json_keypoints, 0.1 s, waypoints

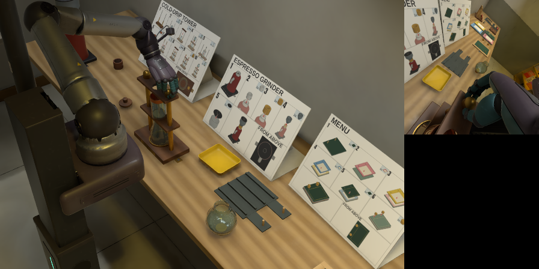R 417 216 288, 2 0 -100, 7 -100 0, 19, tips 15 27 125, 24 60 126, 6 61 125, -10 43 56, -22 42 51. Base. Camera -359 -1050 1377, 44 61 -65, 81 -59 0
{"arm": {"points": [415.4, 216.1, 407.7, 416.0, 235.4, 287.7, 418.9, 197.0, 287.7], "thumb": [14.8, 27.2, 124.5], "index": [23.7, 60.2, 125.6], "middle": [6.2, 61.2, 125.0], "ring": [-10.1, 43.0, 55.7], "little": [-22.1, 41.7, 50.6]}, "base": [0.0, 0.0, 0.000]}

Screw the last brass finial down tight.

{"arm": {"points": [416.9, 216.3, 408.2, 420.0, 227.5, 288.2, 414.6, 203.8, 288.3], "thumb": [15.4, 38.2, 121.5], "index": [22.6, 54.0, 123.5], "middle": [6.1, 57.3, 123.0], "ring": [-10.2, 43.2, 55.6], "little": [-21.2, 41.1, 52.3]}, "base": [-0.1, -0.8, 0.000]}
